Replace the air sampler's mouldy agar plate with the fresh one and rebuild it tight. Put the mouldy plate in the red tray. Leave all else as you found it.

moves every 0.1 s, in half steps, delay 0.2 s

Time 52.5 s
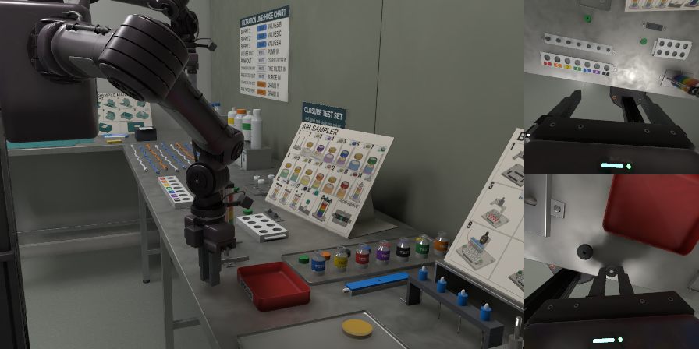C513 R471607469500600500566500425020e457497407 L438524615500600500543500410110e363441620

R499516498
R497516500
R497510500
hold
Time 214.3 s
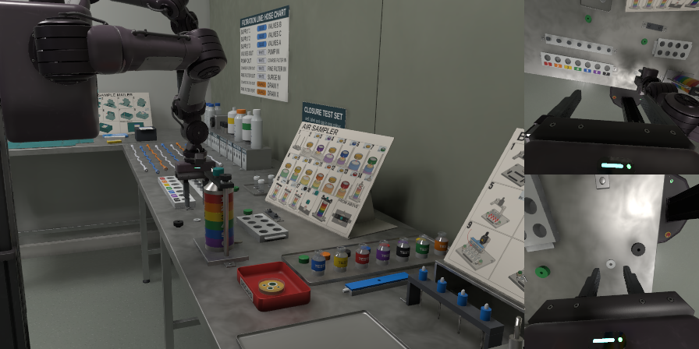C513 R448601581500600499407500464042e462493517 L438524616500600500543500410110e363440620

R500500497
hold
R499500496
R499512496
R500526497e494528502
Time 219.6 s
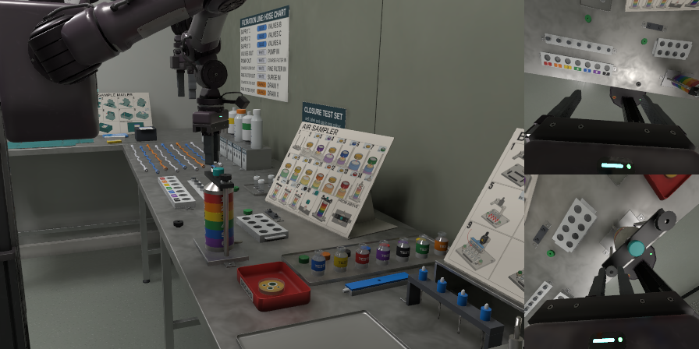C513 R465559538500600500466500406020e477462469 L438524616500600500543500410110e363440620

R499510498
R499510498
R497510497
R497510500
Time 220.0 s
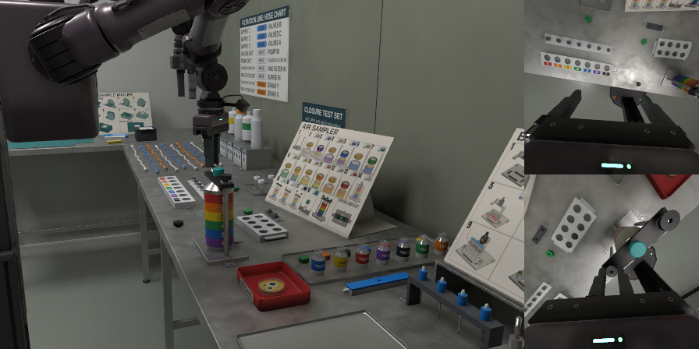C513 R465561538500600500466500406020e477463470 L438524615500600500543500410110e363440620

R497510500
R496506501
R496502501
hold
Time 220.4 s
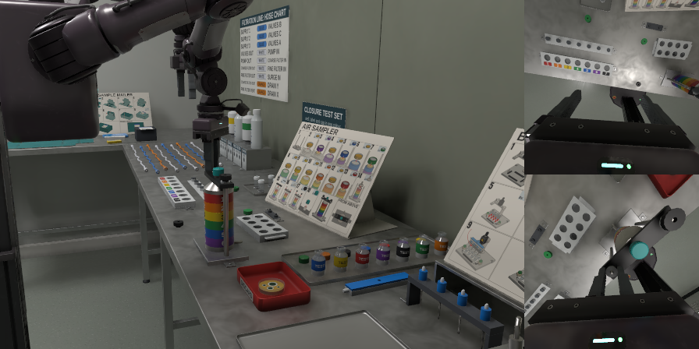C513 R465564538500600500466500406020e478464471 L438524615500600500543500409110e363440620

hold
R500500500
R504500499
hold
hold
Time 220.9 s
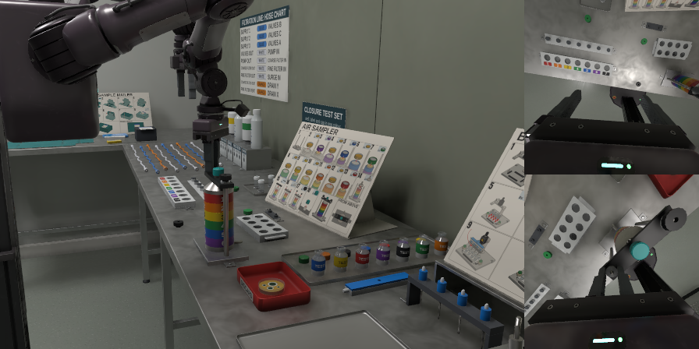C513 R465564538500600500466500406020e478465471 L438524615500600500543500409110e363440620

R502500499
R502502499
R502502499
R502502499
hold
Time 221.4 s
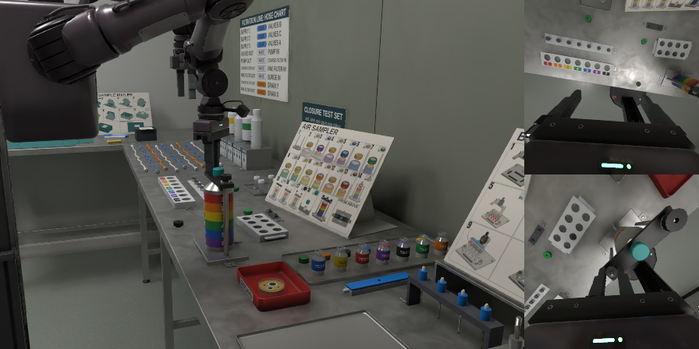C513 R465564538500600500466499406020e478465471 L438524615500600500543500410110e363440620

hold
R500502497
R496502495
hold
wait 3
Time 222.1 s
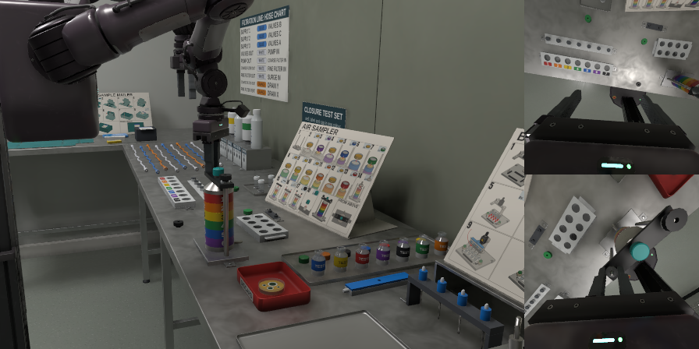C513 R465564538500600500466500406020e478465471 L438524616500600500543500410110e363440620

hold
R497500497
R500500497500500500521
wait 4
R497498497
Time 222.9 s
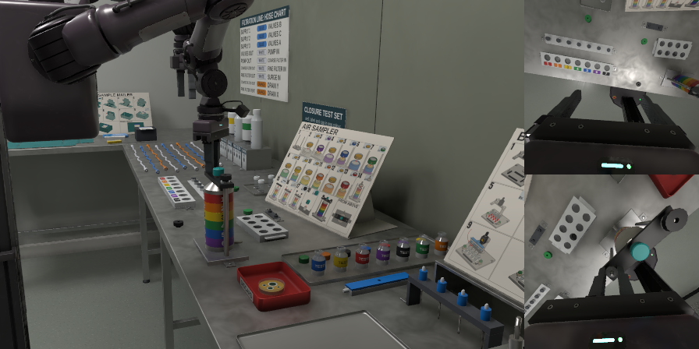C513 R465564538500600500466500406020e478465471 L438524615500600500543500410110e363440620

hold
hold
hold
R499480498
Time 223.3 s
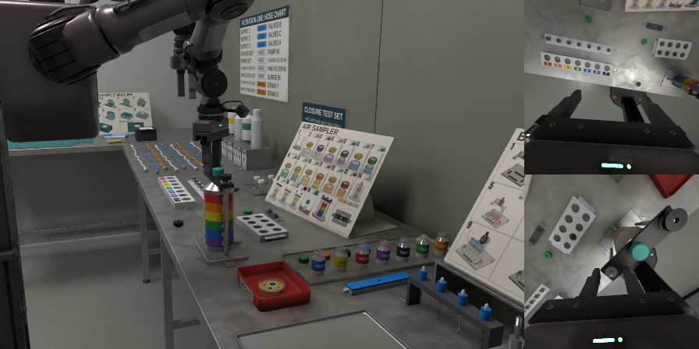C513 R465564538500600500466500406041e478465471 L438524615500600500543500410110e363440620

R496462501500498500504e490476498
R483464514500490500500
R469478528500480500500
R457506543500472500500
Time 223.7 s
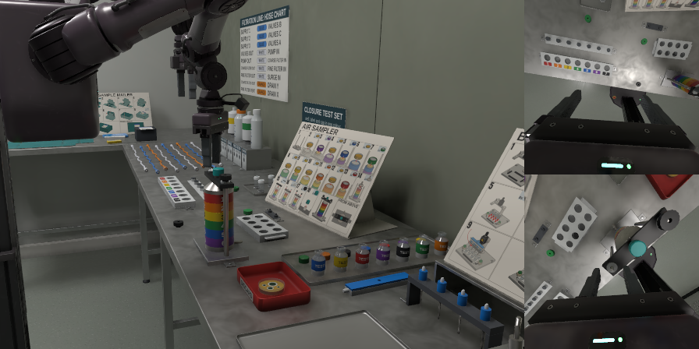C513 R465559538500600500468500405041e477462470 L438524615500600500543500410110e363440620

R451534553500468500500
R451560551500470500500
R456574544500472500500
R459580539500472500500e486540574
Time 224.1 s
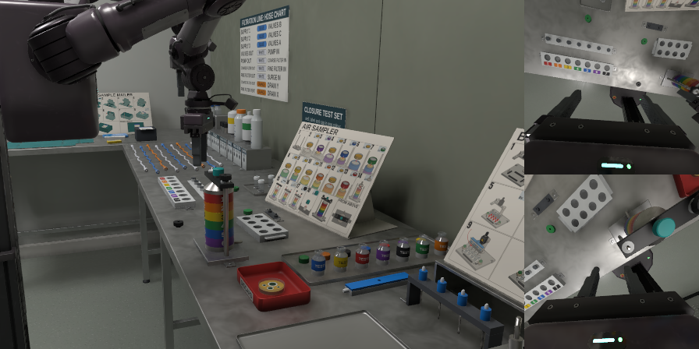C513 R455563549500600500489500401045e475462482 L438524615500600500543500410110e363440620

R459582539503472500500e480544573
R459582539503474500500e477550570
R461582537502476499500
R462578536502476499500
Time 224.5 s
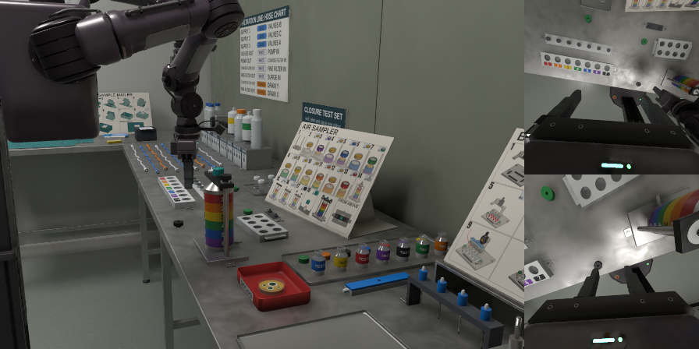C513 R446582559500600499510499401045e472471499 L438524616500600500543500410110e363440620

R465570534503478500500e476560546
R476552525501484502500e486558527
R483534514500488500500e494548515
R491516505e496528508
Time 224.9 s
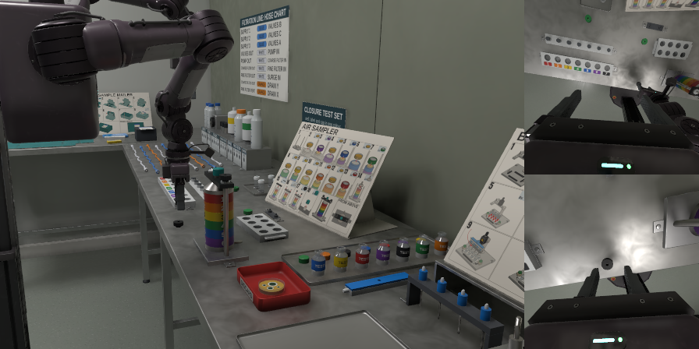C513 R438599567500600500528500404045e466484512 L438524616500600500543500410110e363441620

hold
hold
hold
R500512497
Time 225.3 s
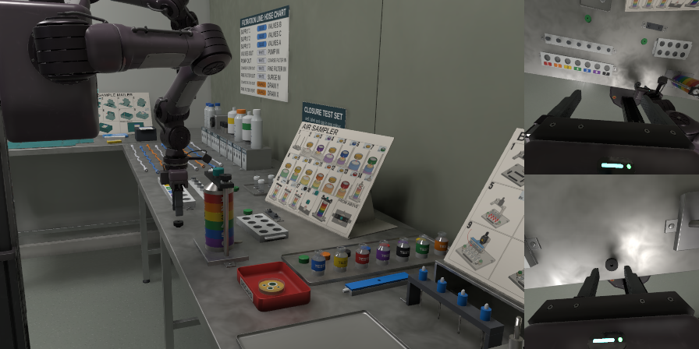C513 R437602569500600499531500405045e465491514 L438524615500600500543500409110e363440620

R500526497e500532500
R500532497e502542496
R502532496e500538497
R499528496e497528500
R497520497e497524500
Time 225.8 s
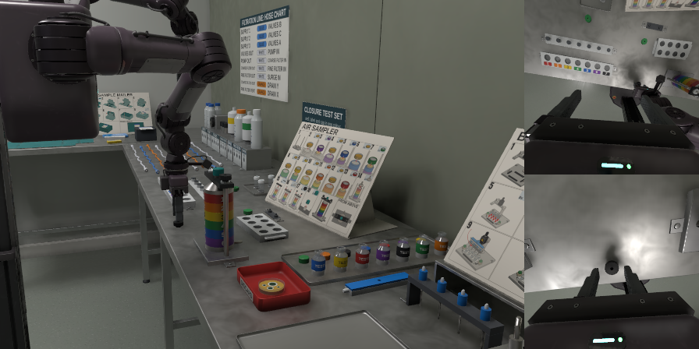C513 R437607569500600499531499405045e465496514 L438524616500600500543500410110e363440620

R499510498
hold
hold
R499498498502500499460
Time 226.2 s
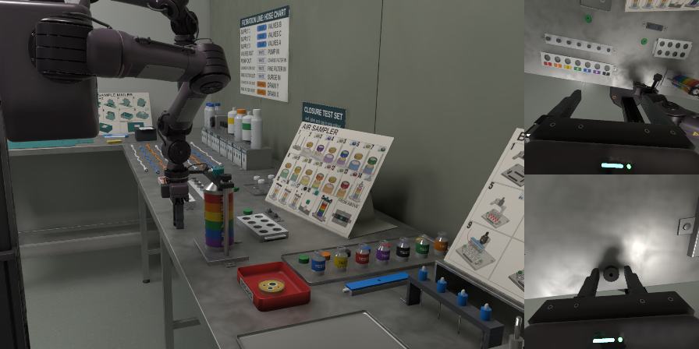C513 R437612568500600499531499405045e465501514 L438524616500600500543500410110e363440620

R499498498500500500460
R500498497500500500460
hold
R499498498500500500462
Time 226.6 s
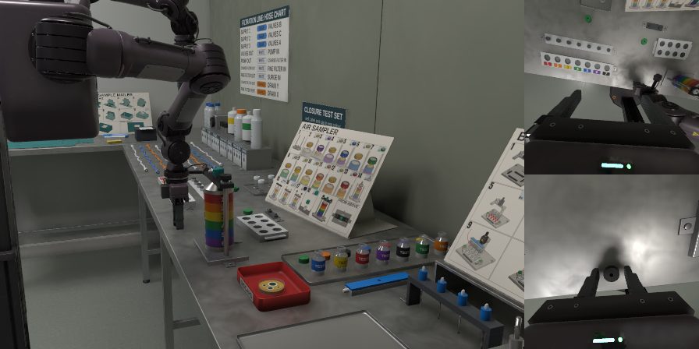C513 R437612568500600499531499405045e465501514 L438524616500600500543500410110e363440620

hold
hold
hold
hold
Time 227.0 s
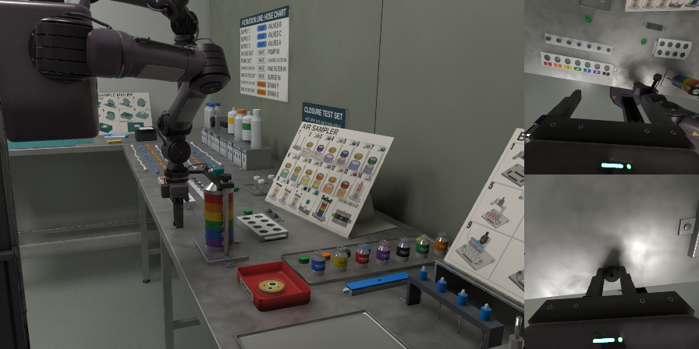C513 R437612569500600499531499405027e464501514 L438524616500600500543500410110e363440620

hold
R499480496e510502487
R502460493e518498478
R512442483500490500500
R521426475500482500500
R527418467500478500500e526428466
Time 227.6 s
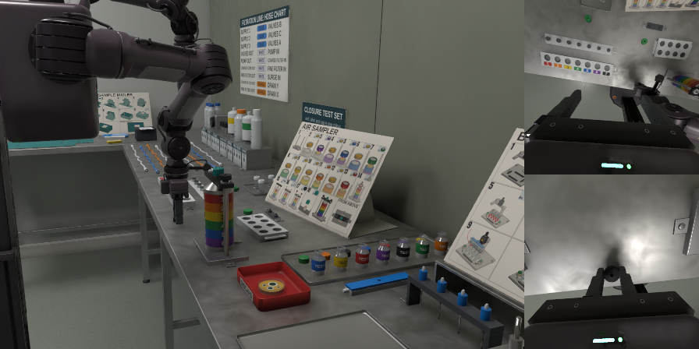C513 R437607568500600500531500405027e467501511 L438524616500600500543500410110e363440620

R531418462500474500500e524426460
R531418462500472500500e520434455
R531418462498474501500
R532416461498474501500
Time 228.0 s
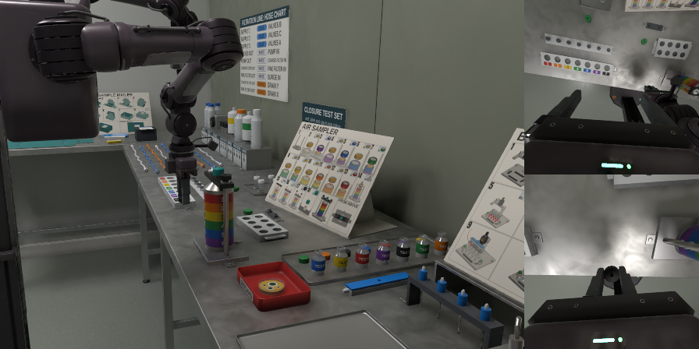C513 R443590562500600500547500412027e473486503 L438524615500600500543500410110e363440620

R532418461500474500500
R532420461500472500500
R534424459498470501500
R537440457497470500500
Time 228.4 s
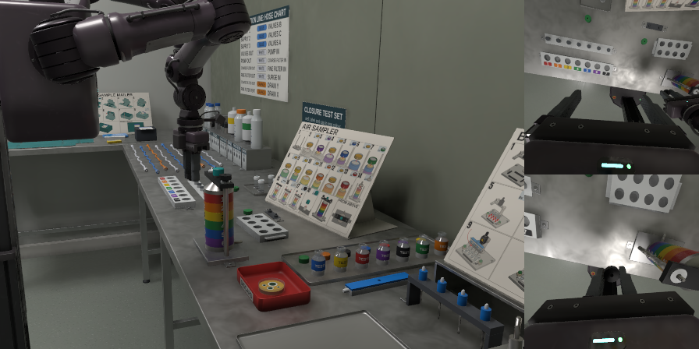C513 R451572554500600501564500423027e476473490 L438524616500600500543500410110e363440620

R540460454500470500500
R538482455500470500500
R535498458500472500500e501488460
R526504468500478500500
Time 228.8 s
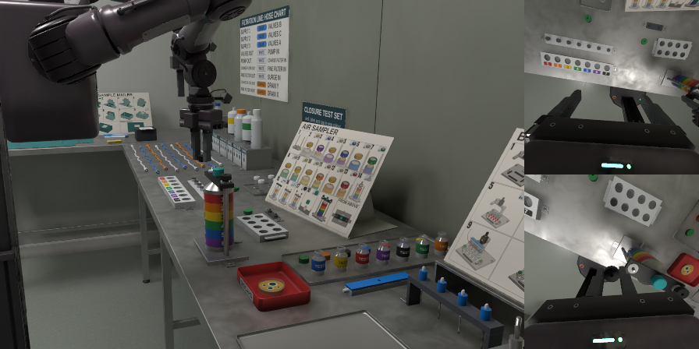C513 R459558545500600500580500440027e477464477 L438524616500600500543500410110e363440620

R515504480500486500500
R505502491
R500500497
R499500498
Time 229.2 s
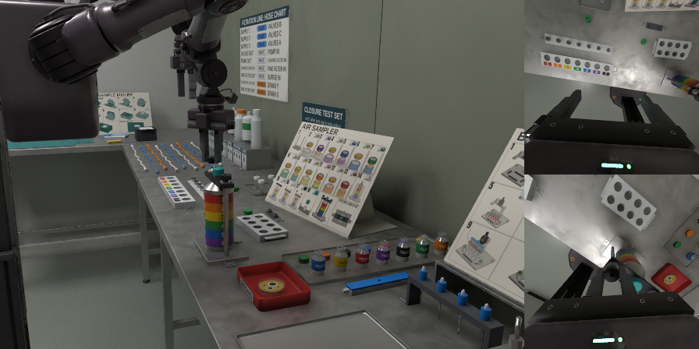C513 R465559538499600500589501455027e477463469 L438524615500600500543500410110e363440620

hold
hold
R499504496
R499508496
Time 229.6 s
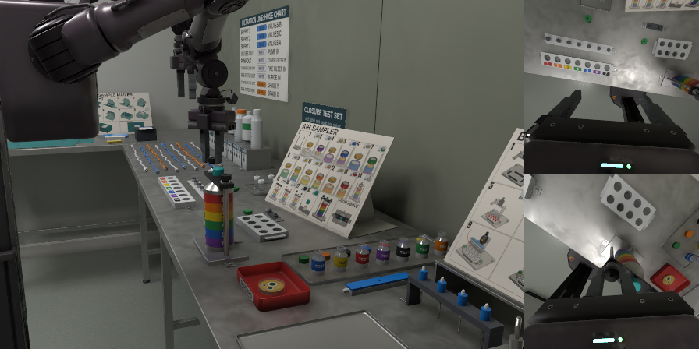C513 R465559538500600500589500455027e477463469 L438524616500600500543500410110e363440620

R499510498
R499510498
R497510497
R497508497
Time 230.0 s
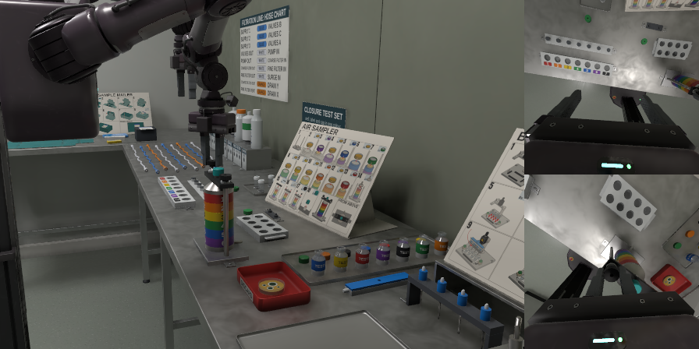C513 R465561538500600500589500455027e478464470 L438524615500600500543500410110e363440620

hold
hold
R500502497500458500500
R500502497500416500500
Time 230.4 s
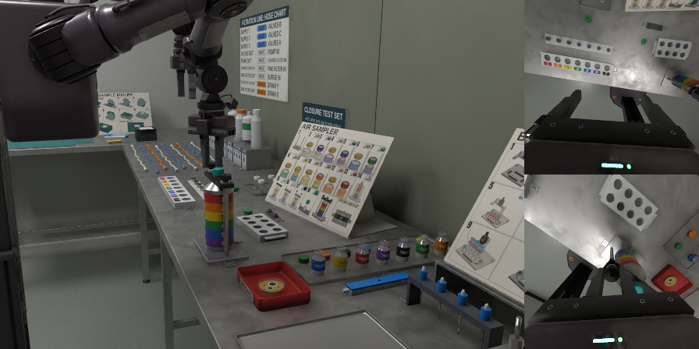C513 R465562538500600500589500455027e478465470 L438524615500600500543500410110e363440620

R499500496500404500500
R499500496502400499500e488478507
R500500497502398499500
R500500497499402498500
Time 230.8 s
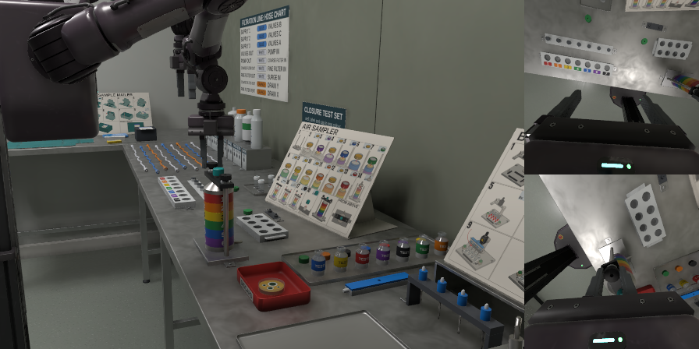C513 R465562538500600500599500511027e477463471 L438524616500600500543500410110e363440620

R500500497499400498500
R500500497500414500500
R500498497501486502500
R500498497502560499500e506510498
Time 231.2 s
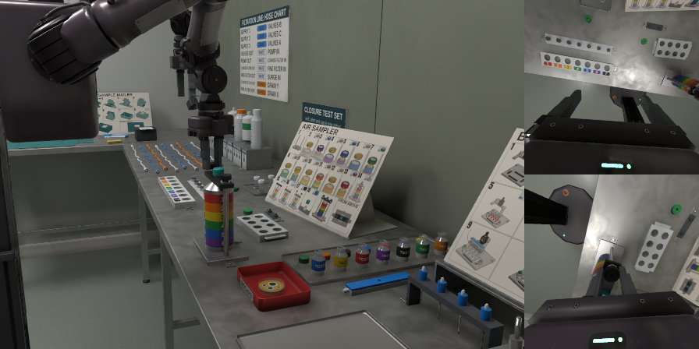C513 R465562538500600500566500575027e474458472 L438524615500600500543500410110e363440620

R500498497502594499500
R500498497500602500500
R500498497502602499500
R500498497502600499500e507518496
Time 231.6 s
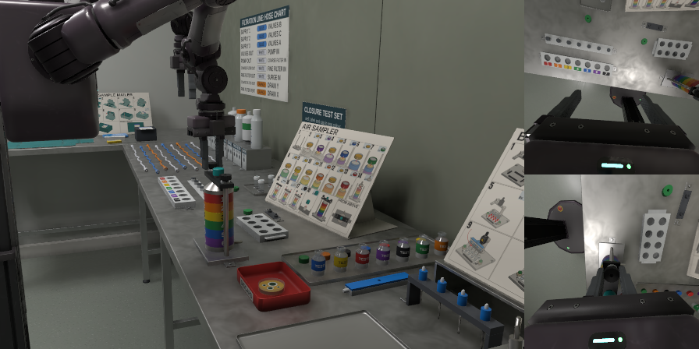C513 R465562538500600500592500540026e475459471 L438524616500600500543500410110e363440620

R500498497500600500500
R500498497500602500500
R499498498502602499500
R499498498502602499500e506516501
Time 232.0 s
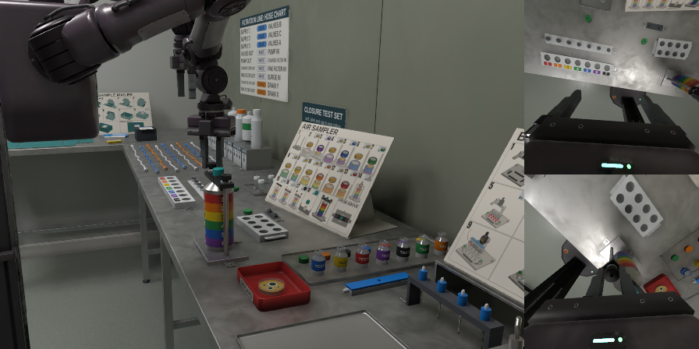C513 R465562538500600500593500464026e478464470 L438524616500600500543500410110e363440620

R499498498500600500500e498496504
R499498498500600500500e497494505
R499498498500600500500
R499498498500600500500e500500503
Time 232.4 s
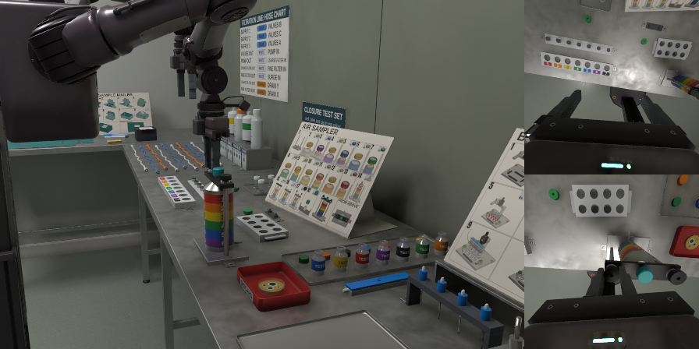C513 R465562538500600500540500408026e479466470 L438524615500600500543500410110e363440620

R499498498500602500500e498494504
R499498498500602500500
R499498498500600500500e500498503
R499498498500600500500e497492505
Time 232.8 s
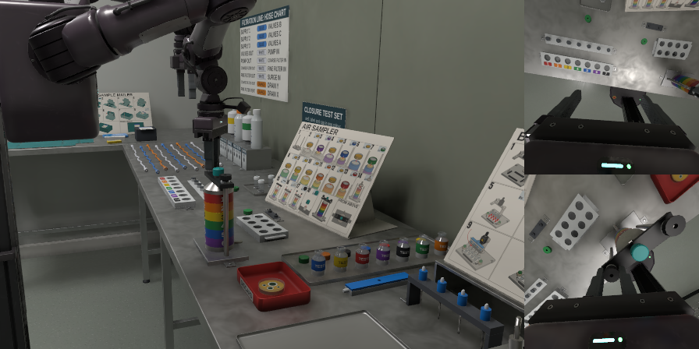C513 R465562538500600500464500407026e479466470 L438524615500600500543500409110e363440620

R499498498500600500500
R499498498500602500500e498498504
R500498500500602500500
R500498500500600500500e503506500
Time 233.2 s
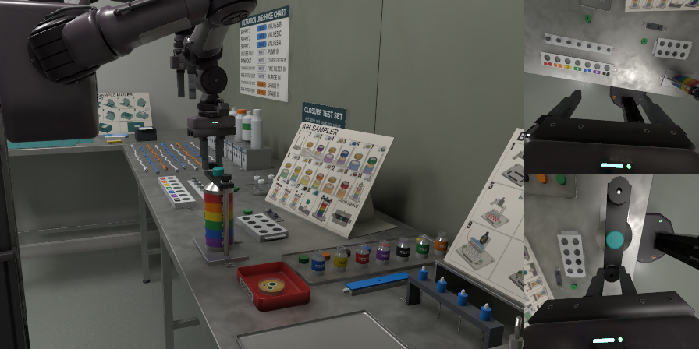C513 R465562537500600500409500459026e479468469 L438524615500600500543500410110e363440620

R500498500500600500500e497490503
R500498500500600500511
R500498500500602500500e504510499
R500498500502594499500
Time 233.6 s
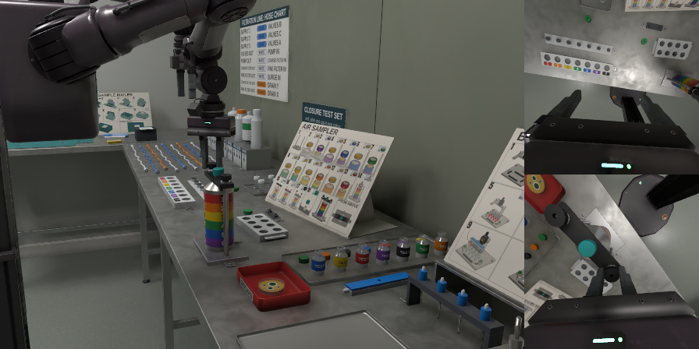C513 R465562537500600500406500535026e479466470 L438524615500600500543500410110e363440620

R500498500502558499500
hold
hold
hold
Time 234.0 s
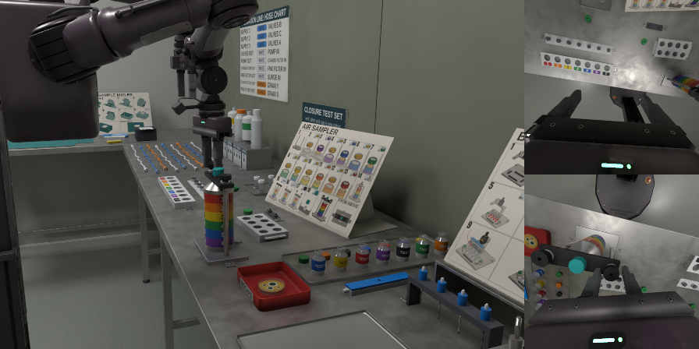C513 R465562538500600500439500579037e480469469 L438524616500600500543500410110e363440620

hold
R499498496
hold
hold
hold
